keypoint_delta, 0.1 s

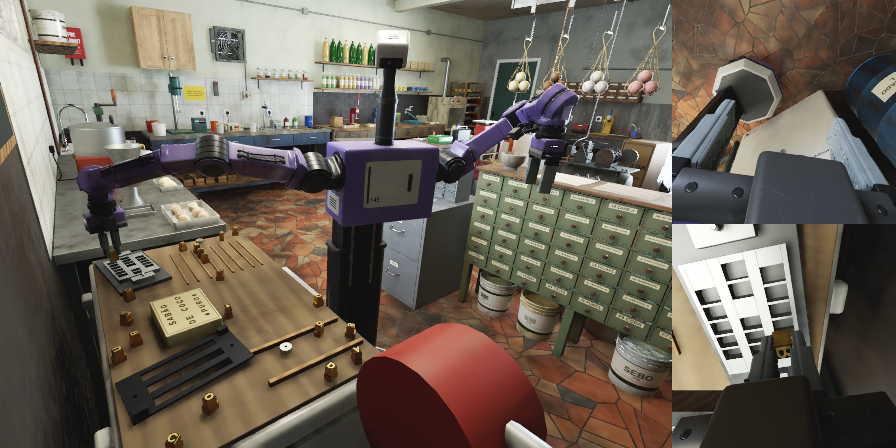R -644 468 949, 0 100 1, -69 1 -72, 17. L 554 224 940, 0 100 -1, -16 -1 -99, 94. Base. Camera 562, 1 36 93, 100 -3 0

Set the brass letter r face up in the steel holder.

R500501501487501486511500511 L500500501501500500501500500
